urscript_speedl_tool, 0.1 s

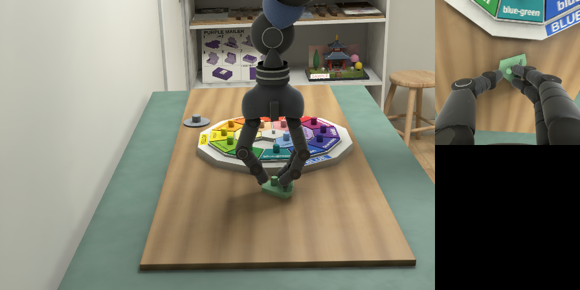R 84 461 1030, 0 100 0, 100 0 -2, 17, tips 0 -21 176, 15 18 178, -15 19 178. Base. Camera 510, -2 36 93, 100 4 0

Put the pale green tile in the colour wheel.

speedl(in_tool([-0.007, 0.002, 0.031, 0.00, 0.00, 0.00]), a=5)
rq_move(240)
set_thumb([0.000, 0.009, 0.000])
set_index([0.000, -0.011, 0.000])
set_middle([0.000, 0.000, 0.000])
set_base([0.000, 0.000, 0.00])
